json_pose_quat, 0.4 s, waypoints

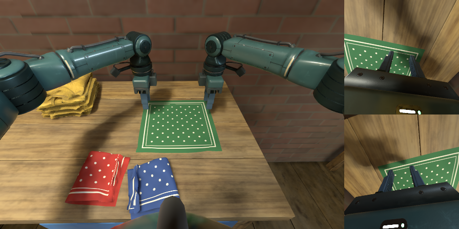R 584 -136 868, -2 -1 -100, -100 0 2, 43. L 581 98 869, -1 -1 -100, 100 0 -1, 43. Base. Head 0 42. Camera 113 0 1226, 74 0 -67, 0 -100 0
{"right": {"position": [0.584, -0.136, 0.868], "rotation": [0.009, 0.709, -0.706, -0.003], "gripper": 0.043}, "left": {"position": [0.581, 0.098, 0.869], "rotation": [0.000, -0.706, -0.708, 0.005], "gripper": 0.043}, "base": [0.000, 0.000, 0.000], "head": [0.001, 0.733]}

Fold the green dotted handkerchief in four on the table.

{"right": {"position": [0.644, -0.133, 0.863], "rotation": [0.008, 0.708, -0.706, -0.001]}, "left": {"position": [0.640, 0.100, 0.865], "rotation": [-0.001, -0.706, -0.708, 0.000]}, "head": [0.001, 0.736]}
